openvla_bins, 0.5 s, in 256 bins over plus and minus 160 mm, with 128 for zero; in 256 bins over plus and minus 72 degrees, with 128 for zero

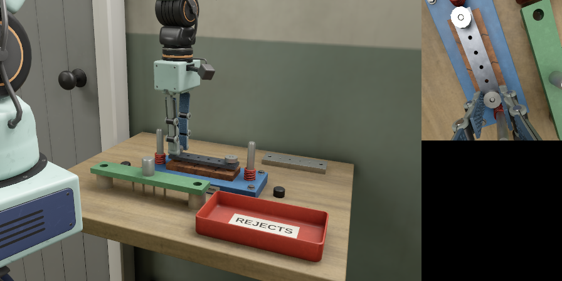R -72 5 844, -2 95 31, -44 28 -86, 26. Base. Camera 355, 3 -95 -31

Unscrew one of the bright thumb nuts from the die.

128 127 130 130 30 95 0 128 128 128
